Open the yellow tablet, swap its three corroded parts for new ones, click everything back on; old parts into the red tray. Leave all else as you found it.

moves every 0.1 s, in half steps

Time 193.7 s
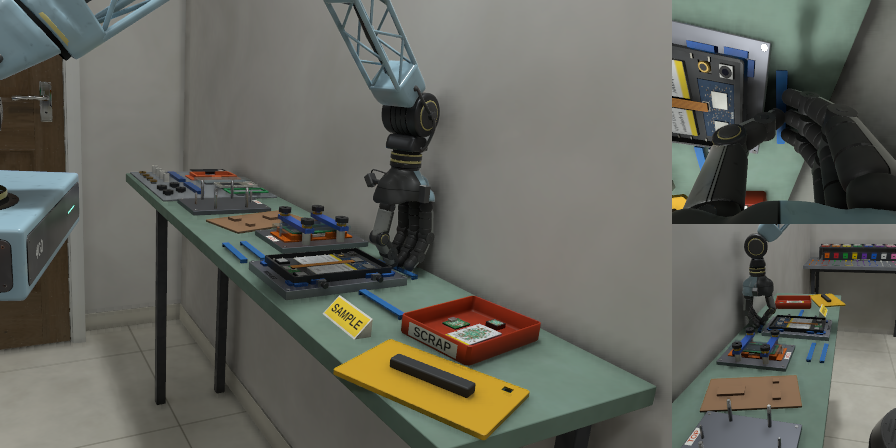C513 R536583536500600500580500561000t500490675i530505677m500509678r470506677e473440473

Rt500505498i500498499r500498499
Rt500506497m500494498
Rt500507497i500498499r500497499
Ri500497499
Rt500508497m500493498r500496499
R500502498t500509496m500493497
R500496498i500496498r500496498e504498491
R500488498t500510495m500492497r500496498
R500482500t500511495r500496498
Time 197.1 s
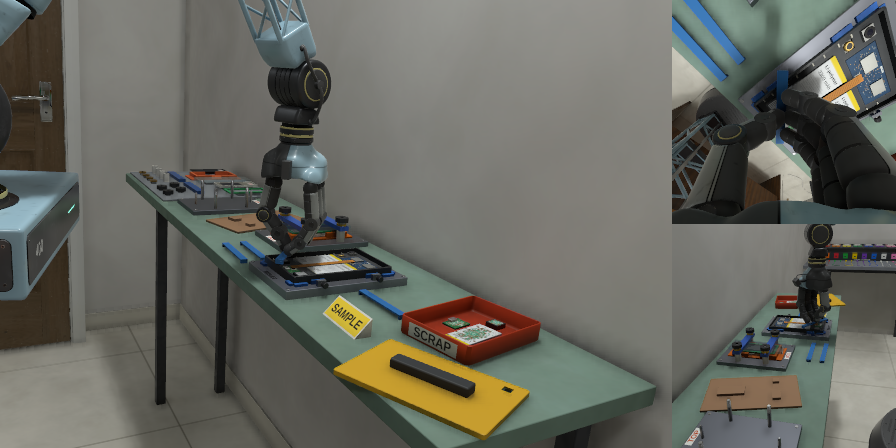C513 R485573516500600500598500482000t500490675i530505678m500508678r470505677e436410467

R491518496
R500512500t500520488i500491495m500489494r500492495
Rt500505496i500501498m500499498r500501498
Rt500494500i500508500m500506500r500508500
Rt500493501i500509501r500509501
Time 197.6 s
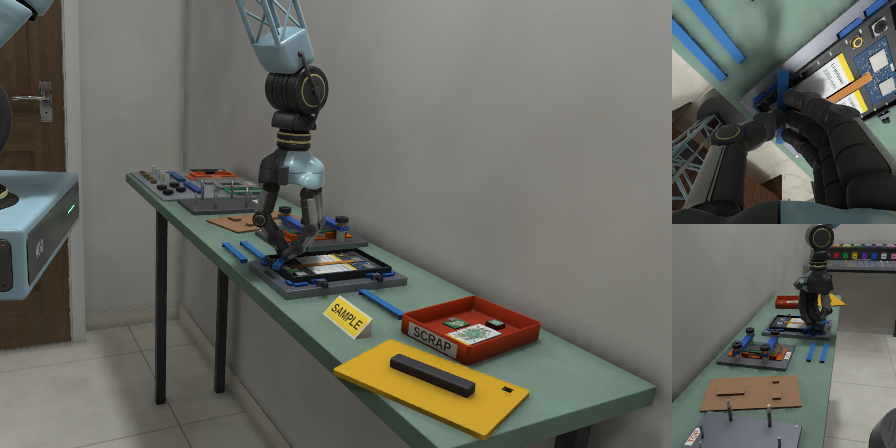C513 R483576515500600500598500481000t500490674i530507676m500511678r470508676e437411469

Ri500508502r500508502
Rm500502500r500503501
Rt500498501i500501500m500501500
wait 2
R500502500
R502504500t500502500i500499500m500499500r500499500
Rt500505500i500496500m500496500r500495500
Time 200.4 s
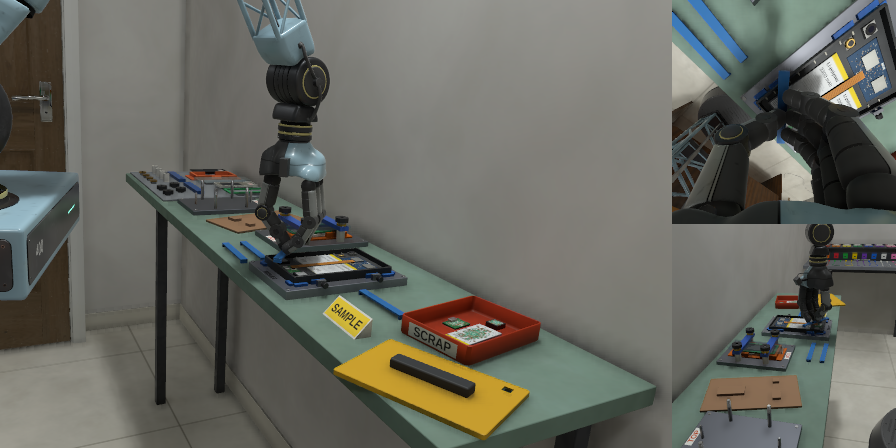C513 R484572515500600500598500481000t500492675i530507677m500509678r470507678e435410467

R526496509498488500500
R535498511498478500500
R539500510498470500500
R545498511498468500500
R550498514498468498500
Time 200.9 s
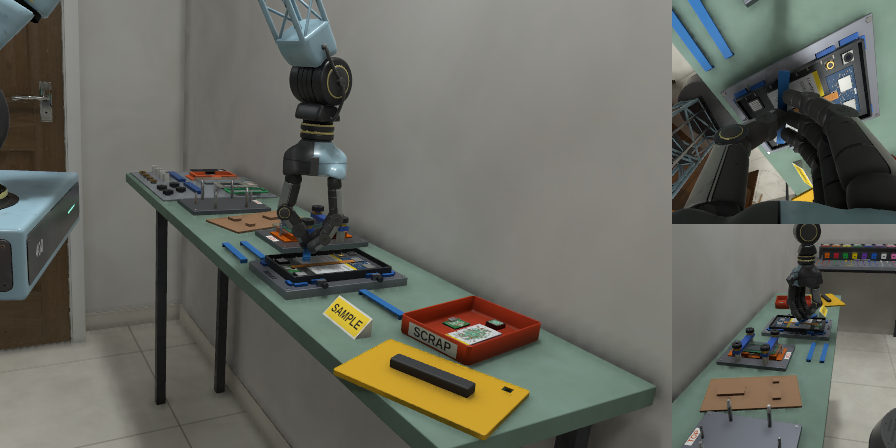C513 R494571518500600498600500504000t500492675i530507677m500509678r470507678e442413467

R550500516500466498500
R550500516500466498500
R550500514498466500500
R550500514498468498500
R546500513498468498500
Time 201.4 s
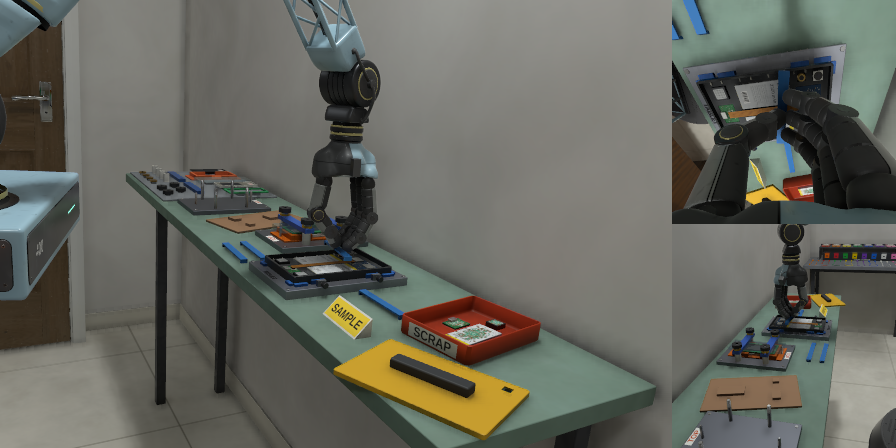C513 R507571522501600497595500532000t500492675i530507677m500509678r470507678e450418468

R539502512498468498500
R533508509500476500500
R526516507500486500500
R515510503
R505504503
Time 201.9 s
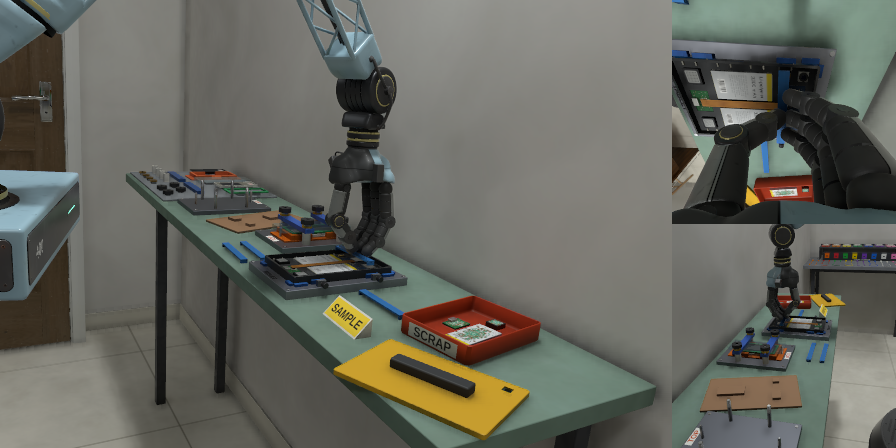C513 R515574524502600496587501549000t500492675i530507677m500509678r470507678e457423468

hold
hold
hold
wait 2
R500504500
R498506500
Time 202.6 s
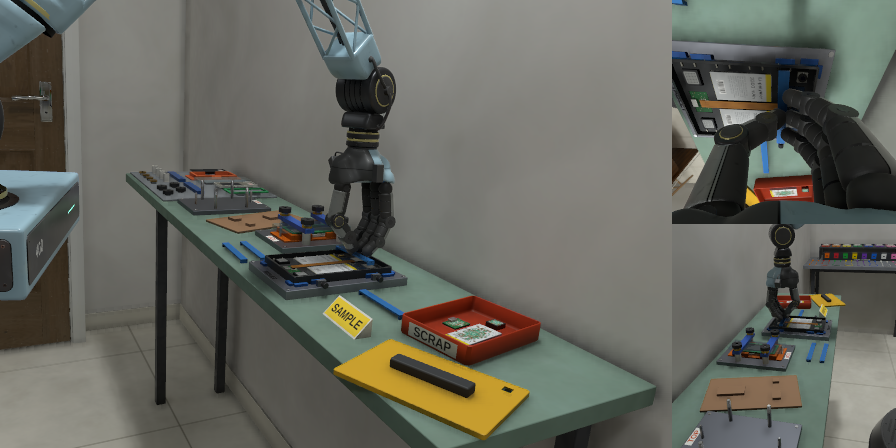C513 R515574524502600496587500549000t500492675i530507677m500509678r470507678e457423469

R498506502
R498506502
R500506500502500502500
R500506498504500501500
R502506498505500503500
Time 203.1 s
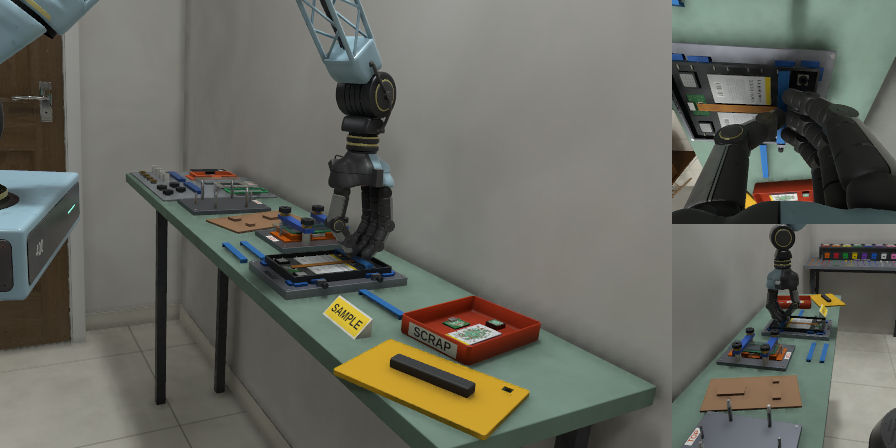C513 R515576524501600498587500549000t500492675i530507677m500509678r470507678e458423468

R502508498505500503500
R502514498
R500518498e515510495
R500516498e514510497
R500516498e509508502
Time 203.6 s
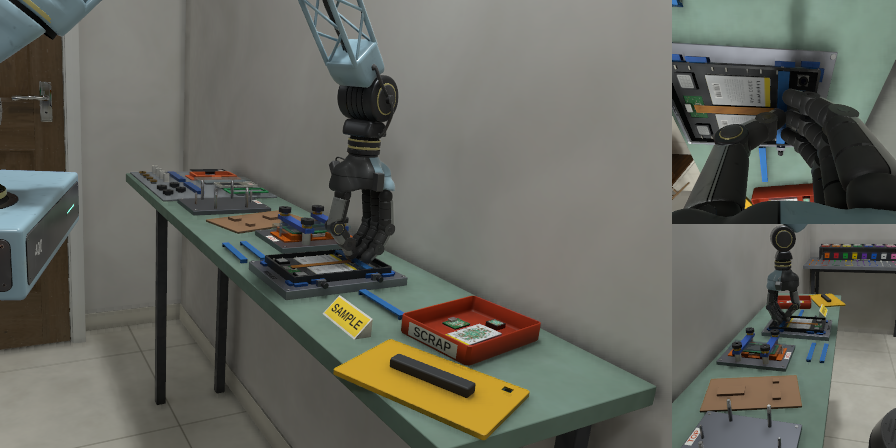C513 R515577524500600500587500549000t500492675i530507677m500509678r470507677e460424466

Re505506505
hold
hold
R500506498
R500498498
R500496498
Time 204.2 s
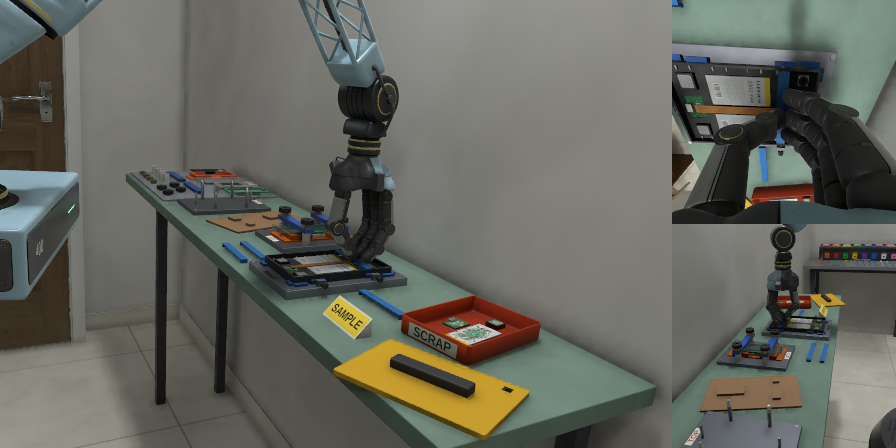C513 R515577524500600500587500549000t500492675i530507677m500509678r470507677e460424466

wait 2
Rt500528482i500486493m500483492r500485492
Rt500515491i500494497m500492496r500494496
R502486491t500498499i500504500m500502499r500504500
R505474478t500492501i500508501m500505500r500508501
R516476443
R526490412
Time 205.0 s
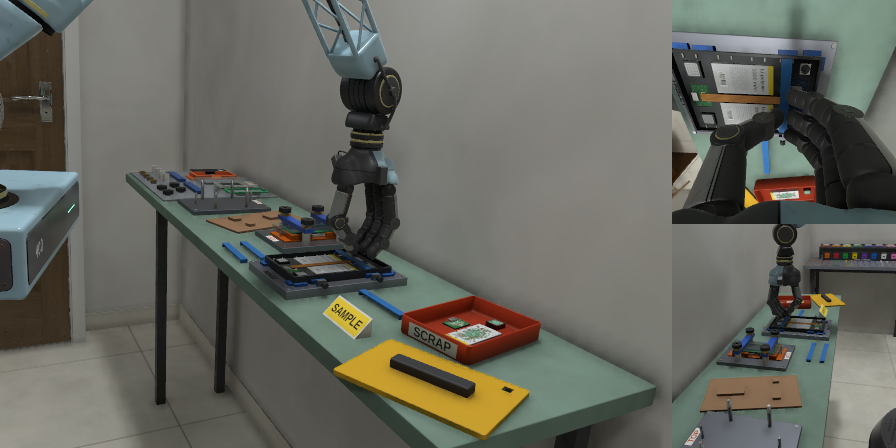C513 R515574521500600500587500549001t500488675i530512677m500513678r470511678e459421462

R530500395
R531500391t500498500
R532502393
R529506399
R520520430
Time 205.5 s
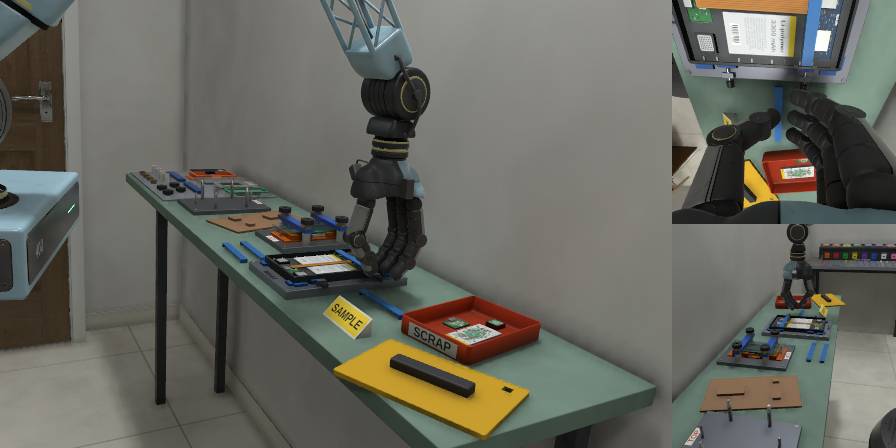C513 R523574493500600500587500549007t500483676i530515678m500514678r470514678e461418447

R510534463
R503528487
hold
hold
hold
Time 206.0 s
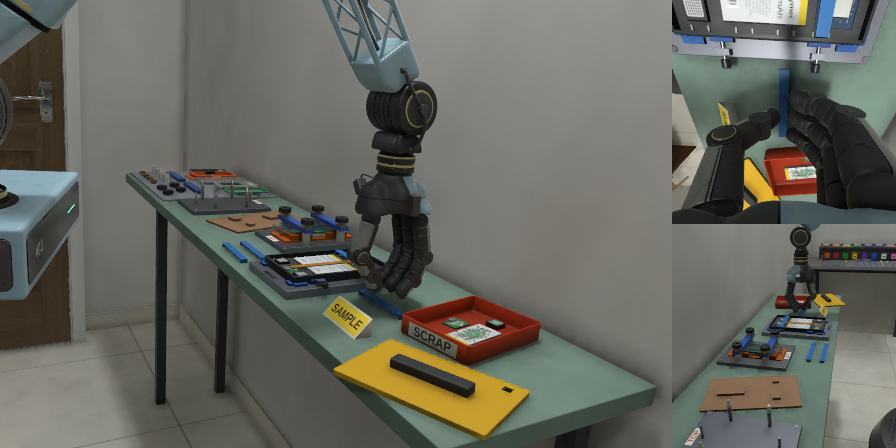C513 R525578486500600500587500549008t500483676i530515678m500514678r470514678e463420446

hold
hold
hold
R502510502500498500500
R504520501500496500500
R504524501
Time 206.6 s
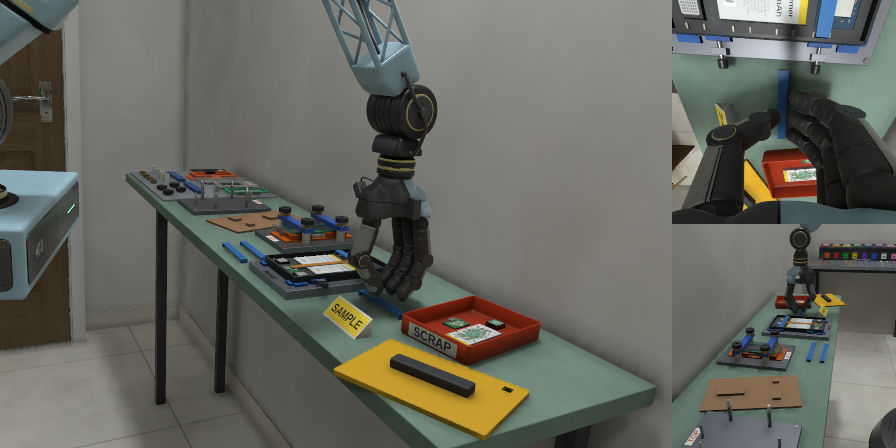C513 R526580486500600500587500550008t500483676i530515678m500514678r470514678e465421447

R500518500
hold
R500502500
hold
Rt500503500i500496500m500496500r500496500
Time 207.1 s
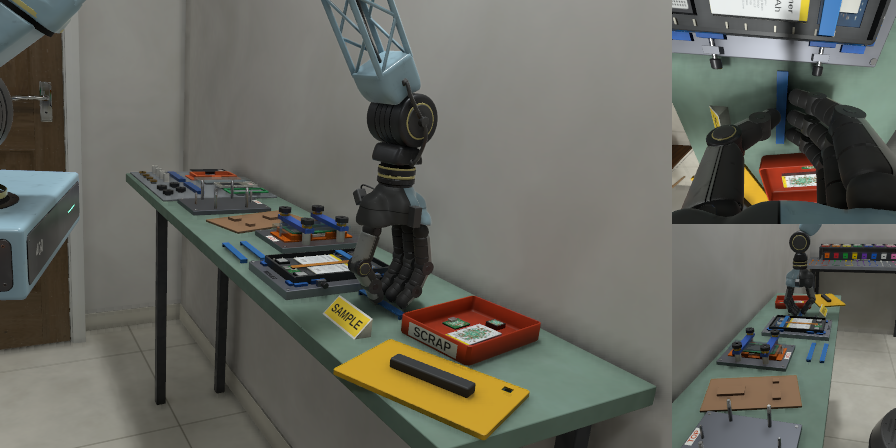C513 R526583486500600500587500550008t500483676i530515678m500514678r470514678e466423447

Rt500505500i500495500m500495500r500495500
Rt500505500i500495500m500495500r500494500
Rt500505500i500495500m500495500r500495500
Rt500503499i500498499m500498499r500498499
Rt500516492i500491496m500491496r500491496
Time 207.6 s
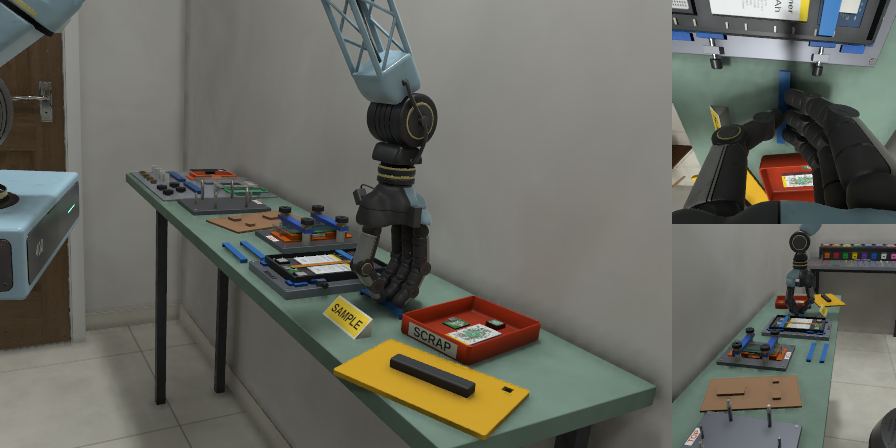C513 R526583486500600500587500550000t500488676i530508678m500509678r470508678e466423447

Rt500527485i500485493m500484493r500485493
Rt500532480i500483492m500480491r500483492
R500498500
hold
R500494500
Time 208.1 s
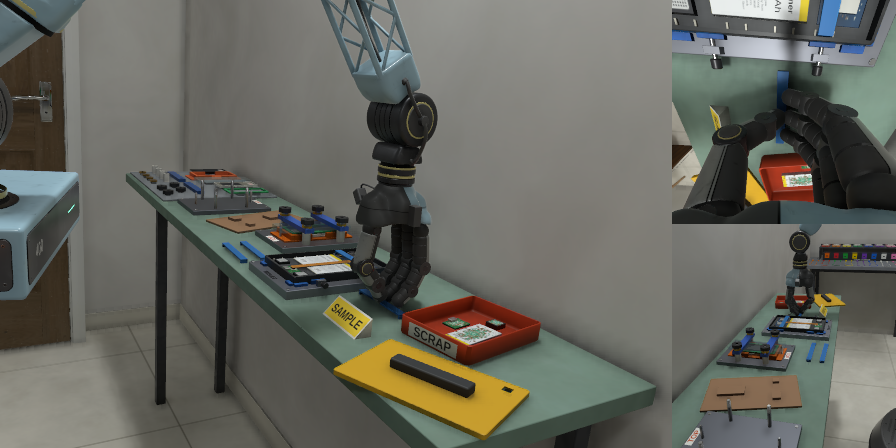C513 R526583486500600500587500550000t500490675i530506677m500508678r470506677e466423447

R500488500
R500484500
R500482498
R500486498
hold
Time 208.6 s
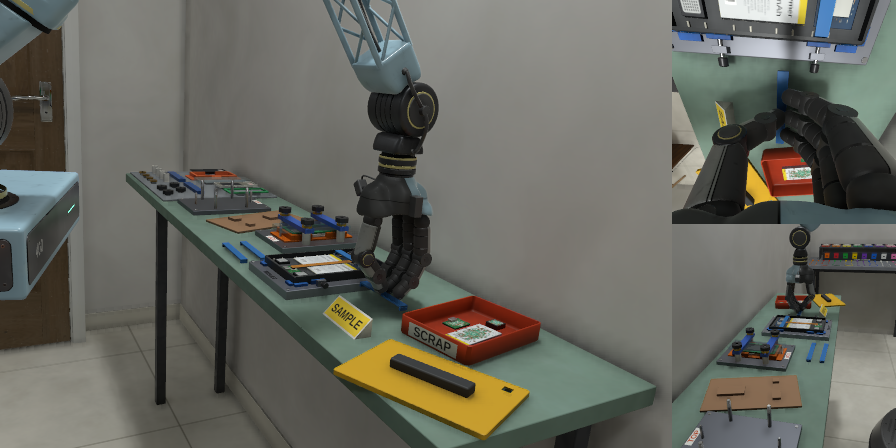C513 R526579486500600500587500550000t500490675i530506677m500508678r470506677e464421446

hold
hold
R496484509
R488468521
R471462547
R458470571498500498500
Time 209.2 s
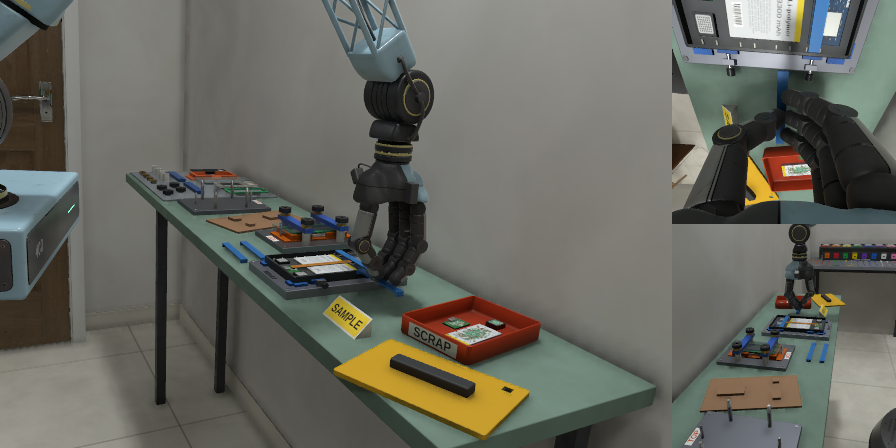C513 R523574491500600500586500550000t500490675i530506677m500508678r470506677e460418448

R449482587496502499500
R446492592496502499500
R446498592
R447500587498500498500
R461508566
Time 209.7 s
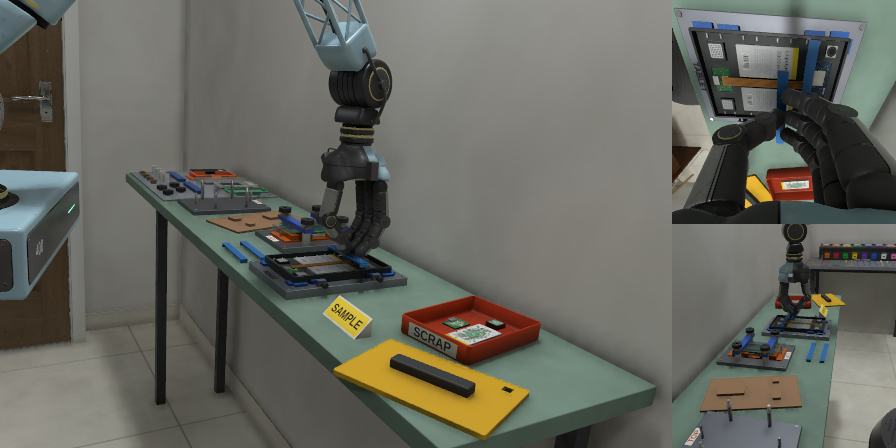C513 R511571512501600497587500549000t500490675i530506677m500508678r470506677e453417462

R476516540
R491514516500502500500
hold
hold
hold
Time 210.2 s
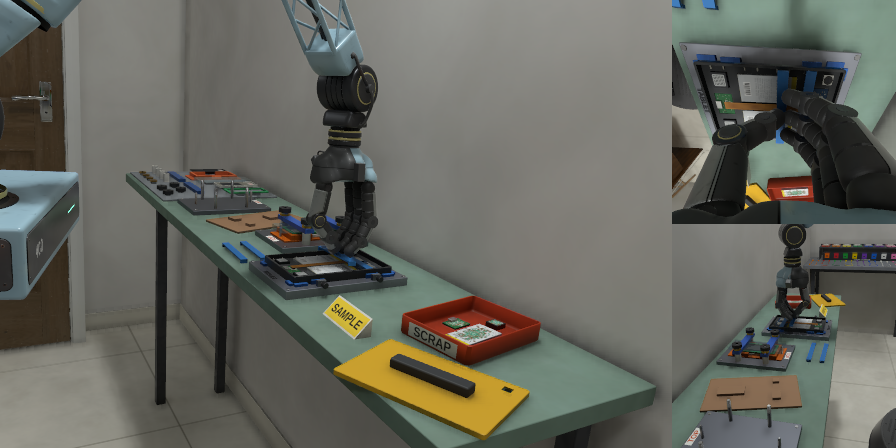C513 R506574520502600496587500549000t500490675i530506677m500508678r470506677e452419466

hold
hold
hold
R502502498
R500506498
R500508500
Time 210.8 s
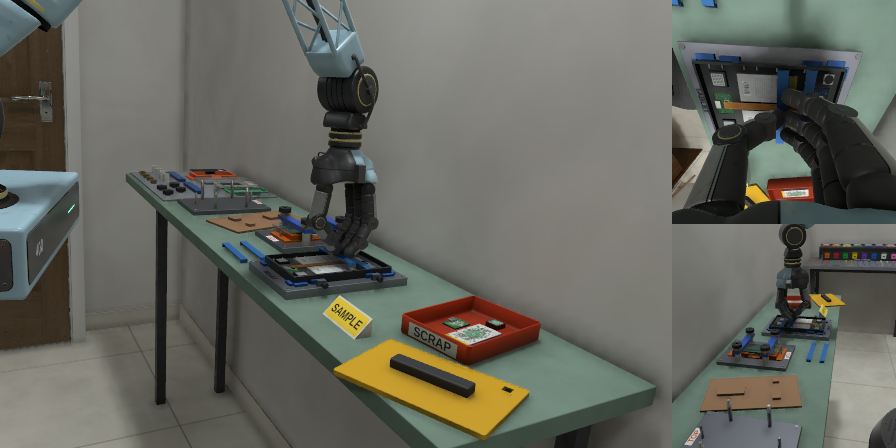C513 R507574520502600496587500549000t500490675i530506677m500508678r470506677e453419466

R498508502
R498506502502500502500
R500506500504500501500
R501506496507500503500
R501508496
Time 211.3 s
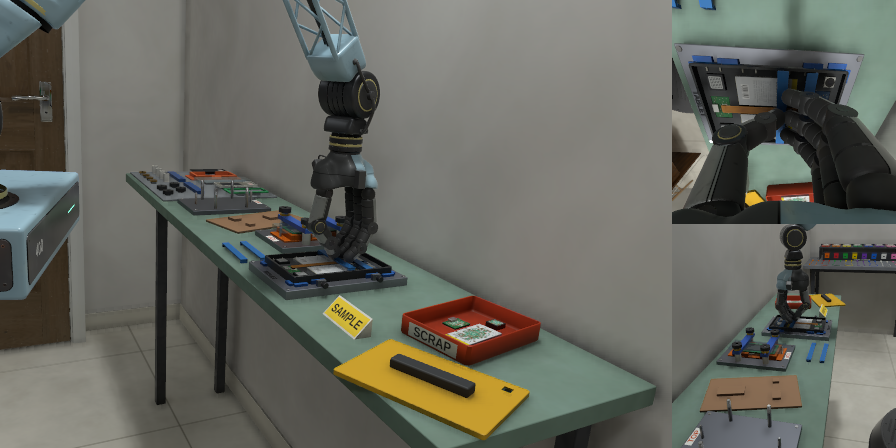C513 R507576520500600499587500549000t500490675i530506677m500508678r470506677e454420465

R502514498502500502500
R500518500
R500516500
hold
hold
R500506500
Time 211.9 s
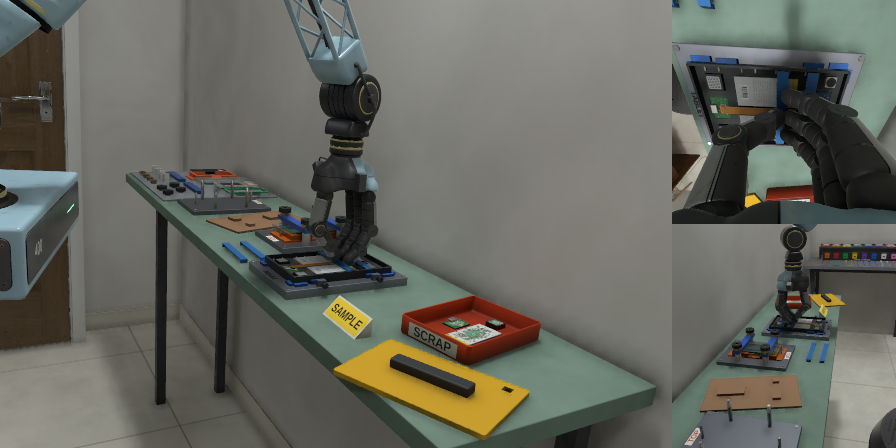C513 R507577520500600500587500549000t500490675i530506677m500508678r470505677e456420465

R500498500
R500496500
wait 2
Rt500528483i500486493m500484492r500486493
Rt500515492i500495497m500493496r500495497
Rt500499499i500505500m500503499r500505500
Rt500493501i500509501m500506500r500509501
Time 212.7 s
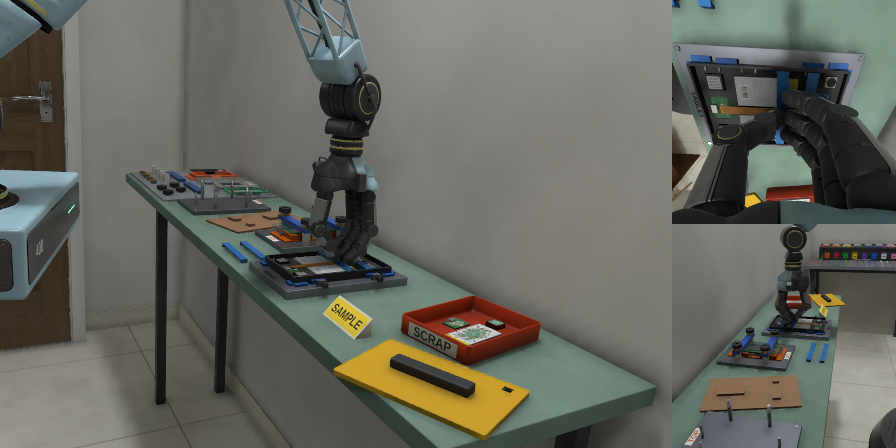C513 R507577520500600500587500549000t500490675i530506676m500510678r470506677e455420465

Ri500510501r500510501
R500500498i500506501r500506501
Ri500502501
hold
R497494503
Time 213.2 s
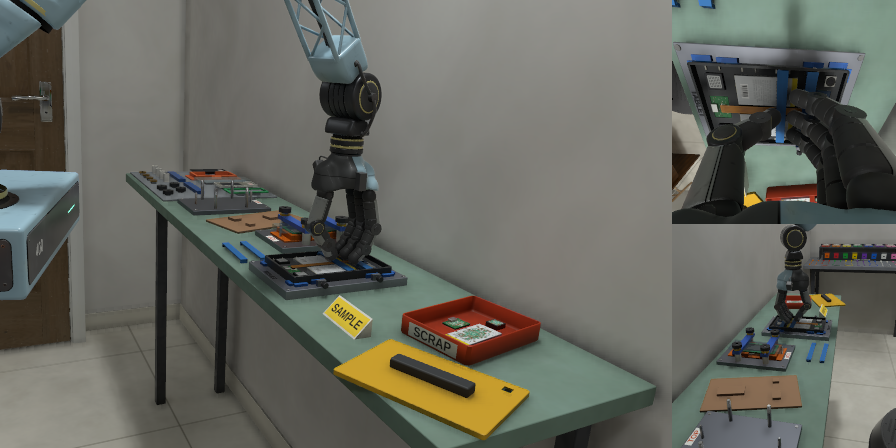C513 R507577520500600500587500549007t500484676i530515678m500514678r470515678e455420465

R491482506e494492489
R471478519e483488496
R442486535
R419496552
R413498560
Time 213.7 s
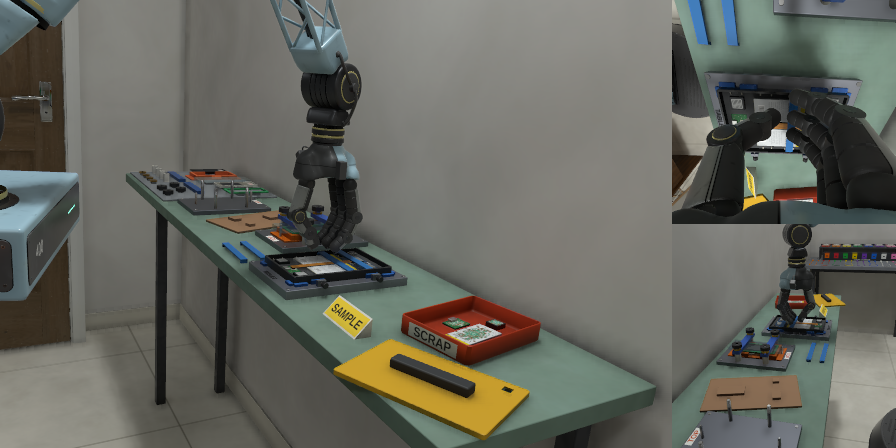C513 R496573527500600500587500549007t500484676i530515678m500514678r470515678e449417467

R410502559
R410508559
R412514558
R414520556
R426522547
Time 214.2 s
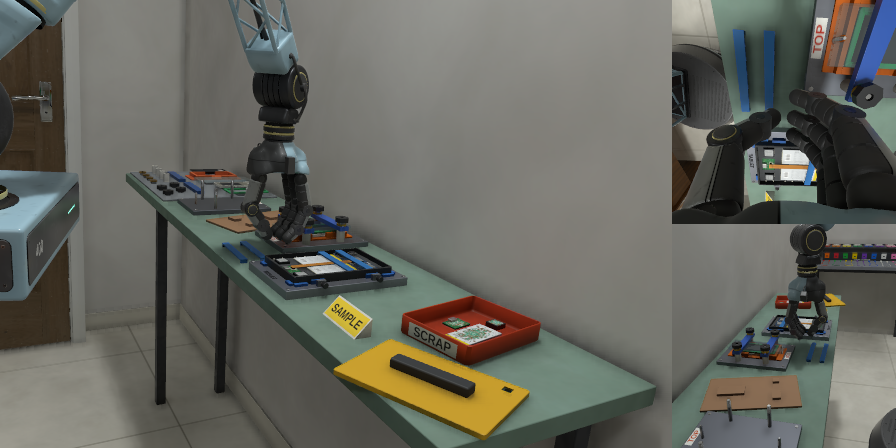C513 R473576543500600500587500549007t500484676i530515678m500514678r470515678e440417478

R444518535
R467510519
R486502509
hold
hold
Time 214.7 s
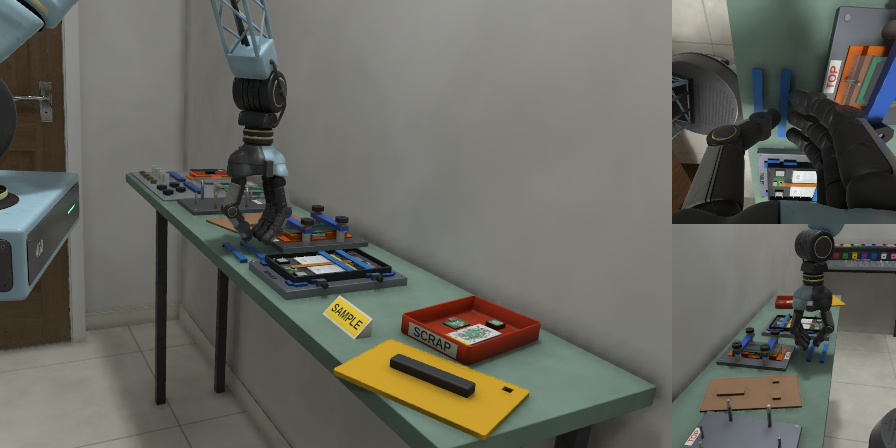C513 R464578548500600500587500549007t500484676i530515678m500514678r470515678e437418483

hold
hold
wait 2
R504510499500502500500
R504520499500504500500
R504524499
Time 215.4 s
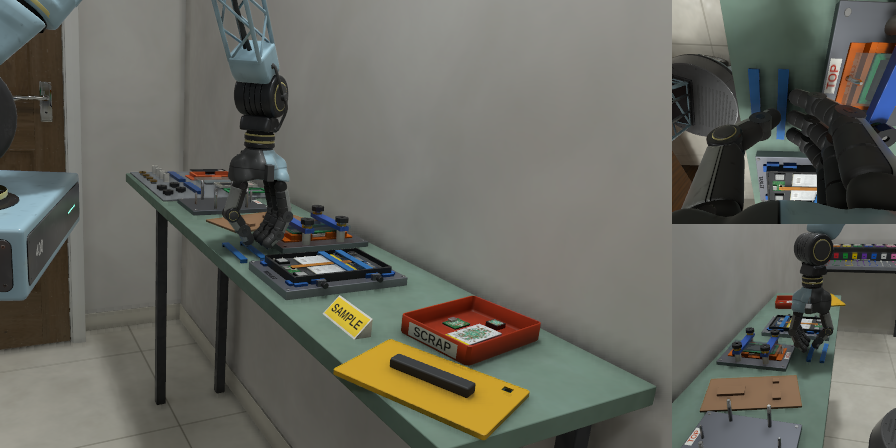C513 R465581548500600500588500547007t500484676i530515678m500514678r470515678e438419484

R502518500
hold
R500502500
Rt500502500i500498500m500499500r500498500
Rt500505500i500494500m500495500r500495500
hold
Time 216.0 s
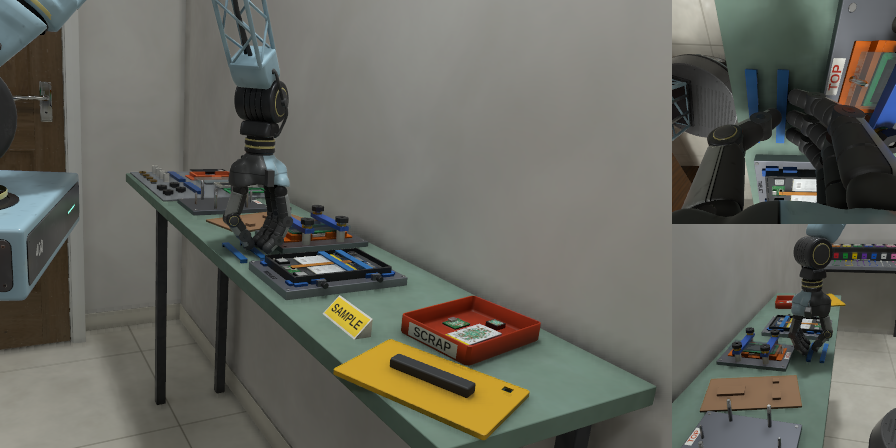C513 R465583548500600500588500547006t500485676i530514678m500514678r470514678e439420485

Rt500505500i500494500m500495500r500495500
Rt500501500i500499500m500499500r500499500
Rt500513494i500492496m500493497r500493497
Rt500525486i500486493m500486494r500487494
Rt500532480i500482491m500481491r500482492
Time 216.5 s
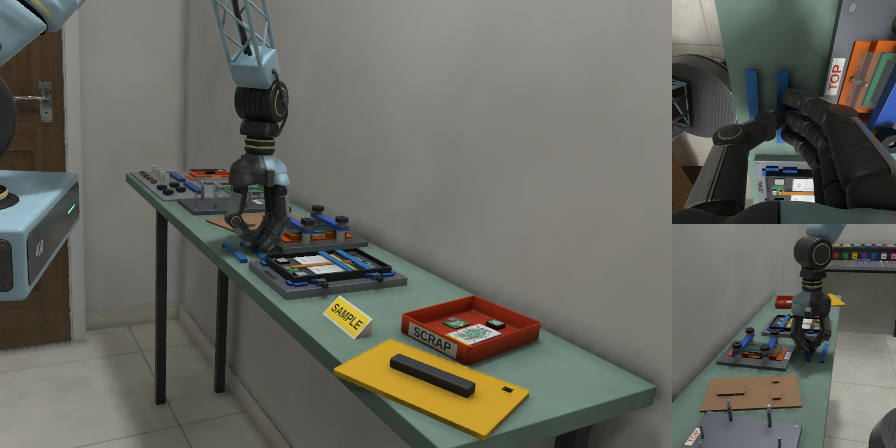C513 R465583548500600500588500547000t500491675i530506677m500509678r470507677e439420485

hold
R500498500
R500496500
R500490500
R500486500
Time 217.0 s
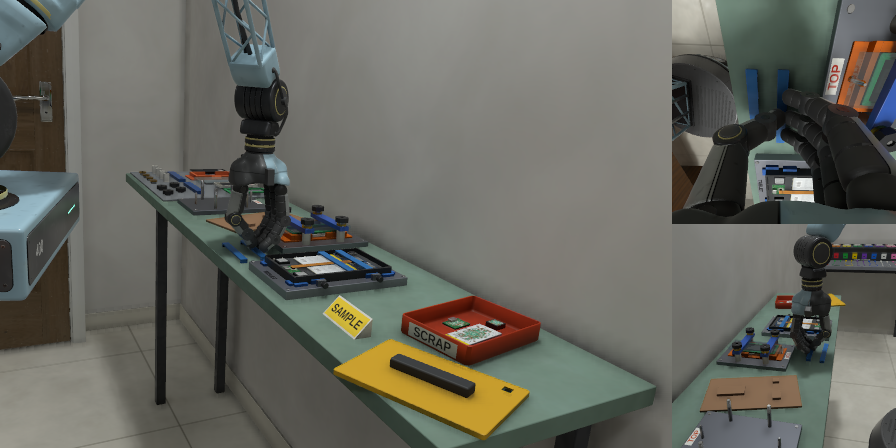C513 R465582548500600500588500547000t500491675i530506677m500508678r470506677e438420485

R500482500
R500484498
R500490498
hold
hold
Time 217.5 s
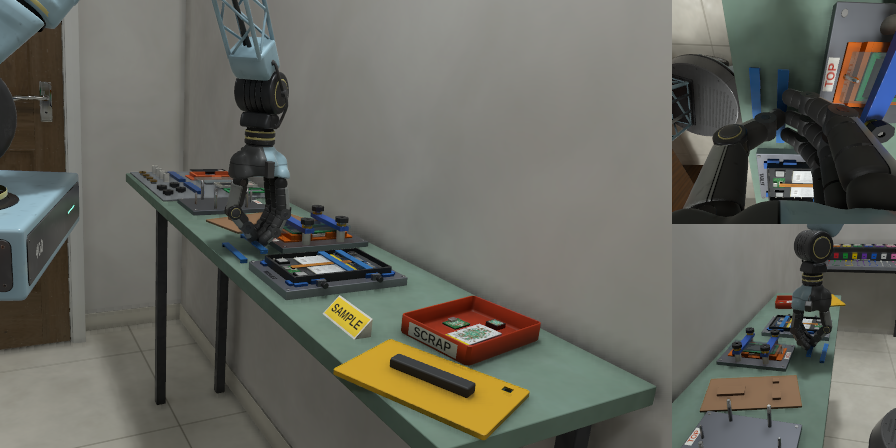C513 R465579548500600500588500547000t500491675i530506677m500508678r470506677e437418483

R510492490
R522482477
R540470458
R552466446498500500500
R564474435498500498500
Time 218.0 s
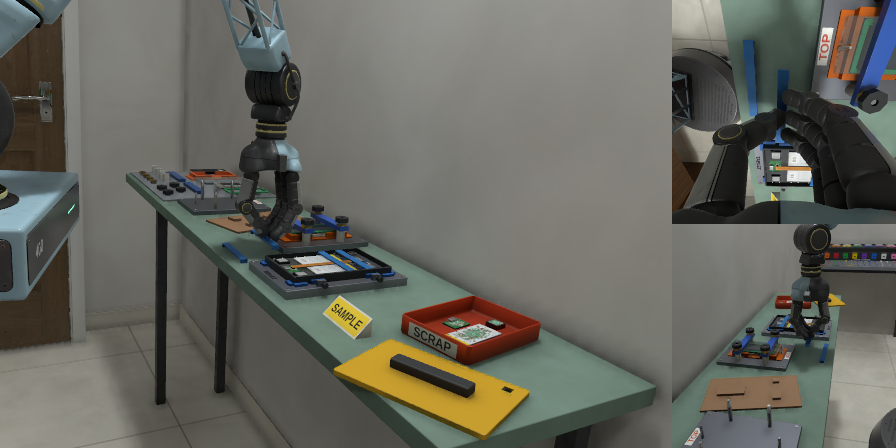C513 R473574540500600499588500547000t500491675i530506677m500508678r470506677e438415476

R567486430498498498500
R568494428
R570496427496500499500
R569496430
R562500437498498498500
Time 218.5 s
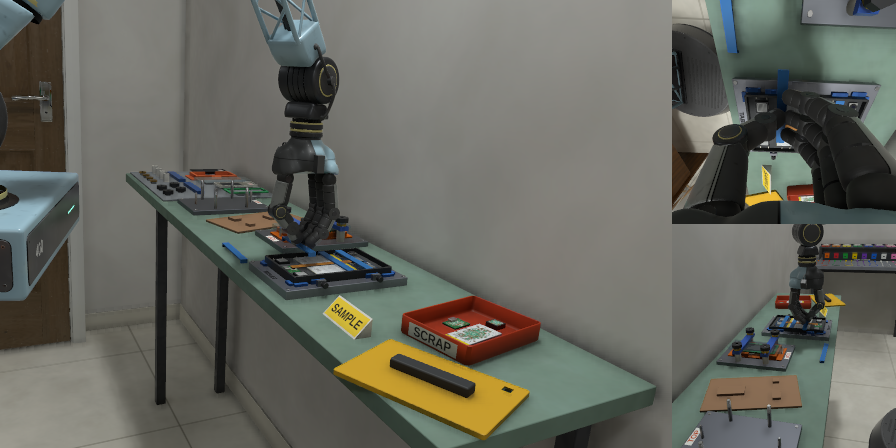C513 R490571521501600497588500548000t500491675i530506677m500508678r470506677e444413465

R545508451498498498500
R526516470
R512514489
hold
hold
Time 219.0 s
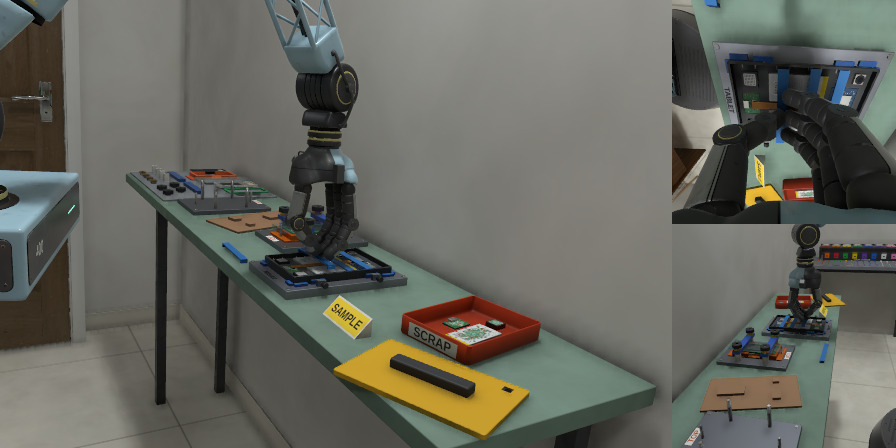C513 R497574514502600496587500549000t500491675i530506677m500508678r470506677e447415463

hold
hold
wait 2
R500502498
R500506498
R498508500
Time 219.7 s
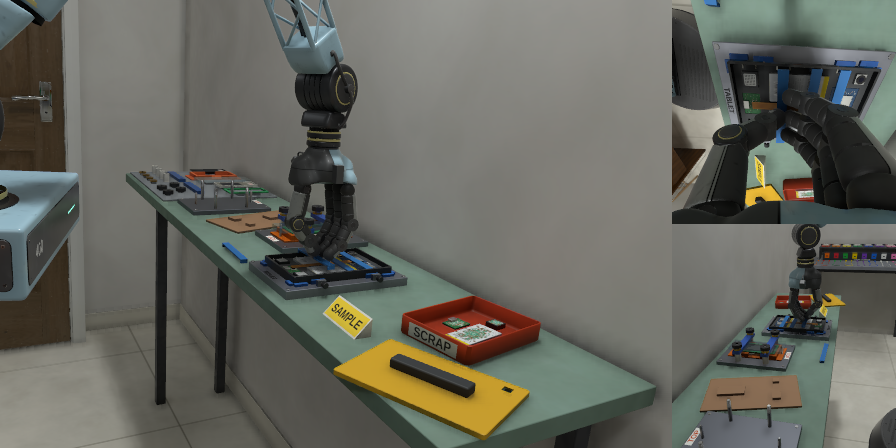C513 R497574514502600496587500549000t500491675i530506677m500508678r470506677e447415464

R498506502
R498506502502500500500
R500506500504500501500
R501506496505500503500
R503508495505500503500
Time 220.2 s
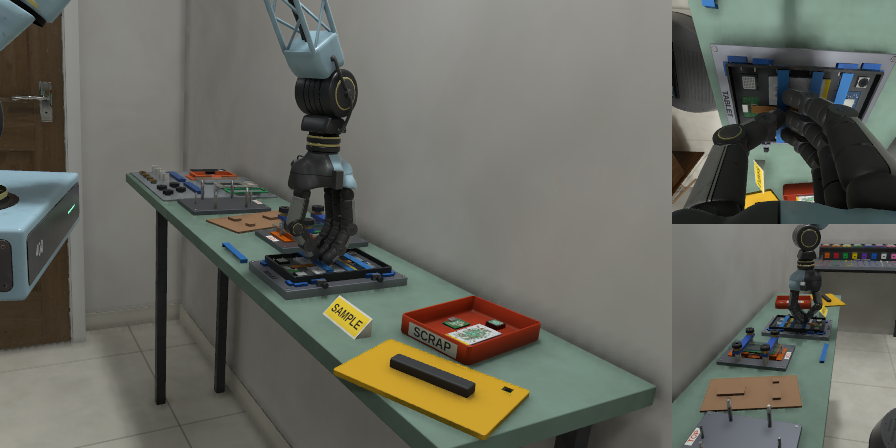C513 R497576514501600498587500549000t500491675i530506677m500508678r470506677e449415463

R502514498
R500518498
R500516498
hold
hold
R502506498
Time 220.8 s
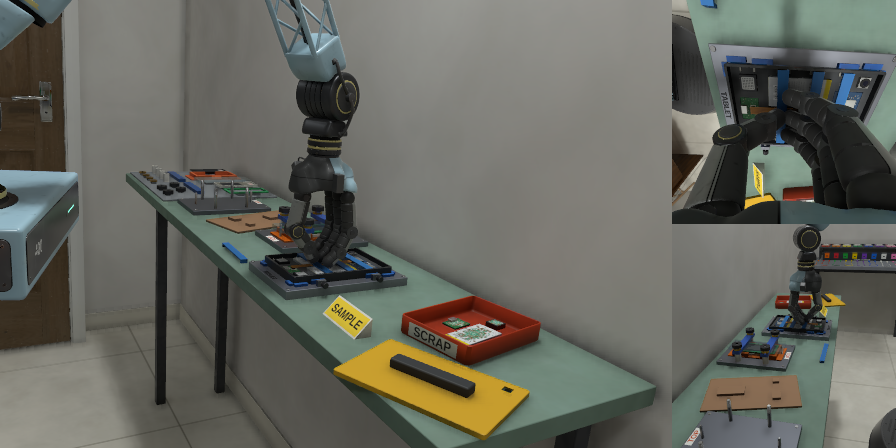C513 R497577514500600500587500549000t500491675i530506677m500508678r470506677e450416462

R502498498
R500496498
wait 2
R502498498t500528483i500485493m500484493r500487493
R500496498t500515492i500494497m500493496r500495497
R497486503t500498499i500505500m500502499r500505500
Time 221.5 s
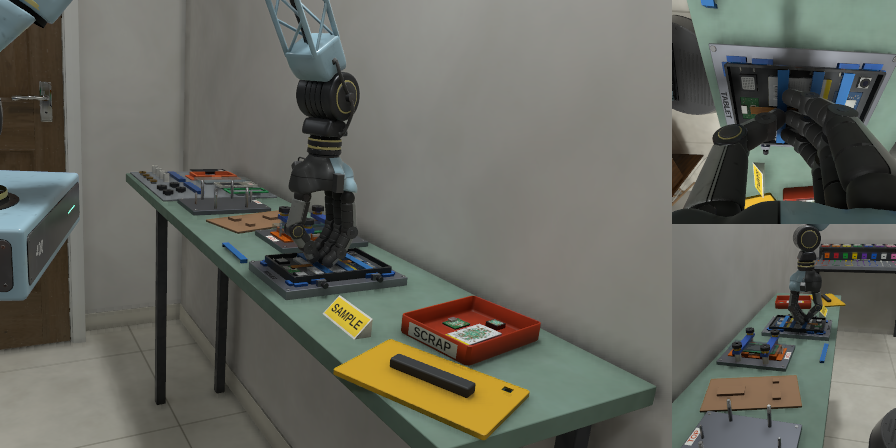C513 R497577514500600500587500549000t500491675i530506677m500509678r470506677e450416462

R486474509t500492501i500508501m500506500r500508501
R457476530i500509502r500509502
R431492548i500505501r500505501
R417500559
R413500560
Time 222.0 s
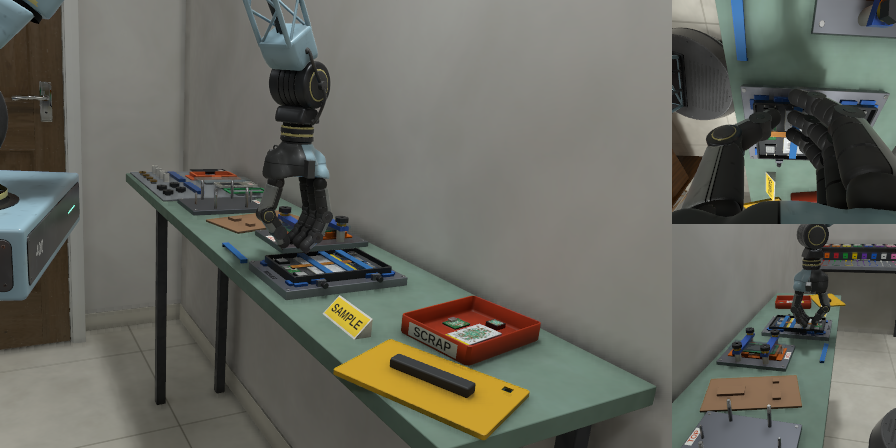C513 R484573523500600500587500549007t500484675i530514678m500515678r470515678e442413466

R411504560
R411510560e477502536
R415518560e482508539
R422522554e479512544
R436520545502500502500e479510537
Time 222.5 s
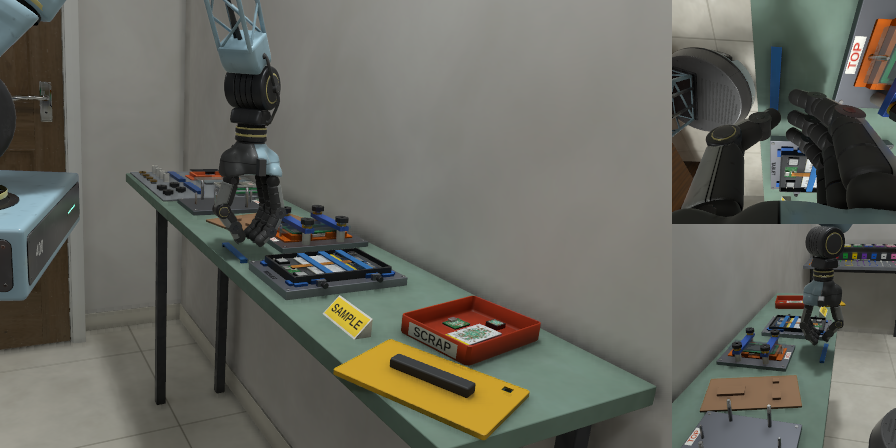C513 R460577540500600499587500549008t500483676i530514678m500515678r470515678e435414477

R455512530e487506525
R480506513
hold
hold
hold
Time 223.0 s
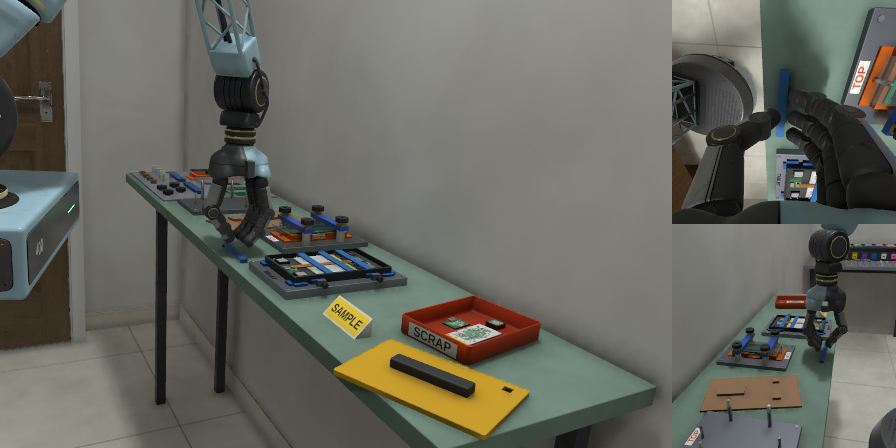C513 R456579543500600500587500549008t500483676i530514678m500515678r470515678e433415481

R500500500
hold
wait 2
R500510500500504500500
R502520500500506500500
R502522500
